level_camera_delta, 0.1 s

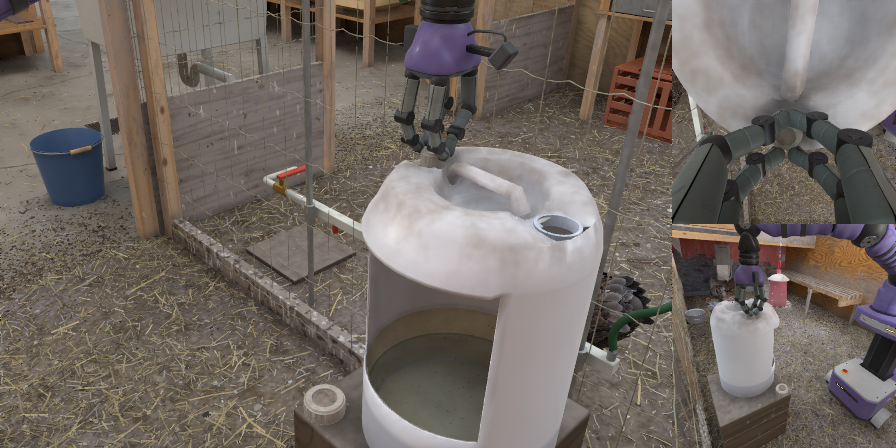R 123 291 728, 0 100 0, -69 0 -72, 0, tips 19 -1 144, 18 8 147, -18 11 146, -18 -7 147. Camera 1057, 0 49 87, 100 0 0

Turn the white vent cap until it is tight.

R498495501499473500513t499481503i500511500m500509501r500488500
